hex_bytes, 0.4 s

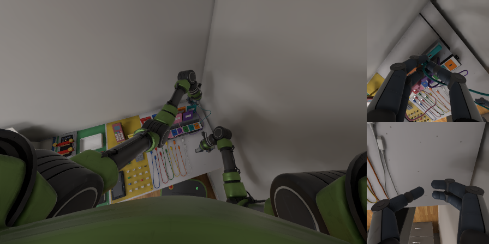R 138 880 254, 0 100 0, 95 0 31, 13, tips 0 -15 129, 12 15 131, -12 15 131. L 58 748 548, -8 98 19, 84 17 -51, 0, tips 0 4 143, 12 -8 147, -12 5 142. Base. Head 3 62. Camera 953, 0 88 47, 100 0 0

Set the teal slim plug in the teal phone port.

800800800800800800E538008008008008008008008008007F7820894800800800FFF800800800800800800800800800800800800800800
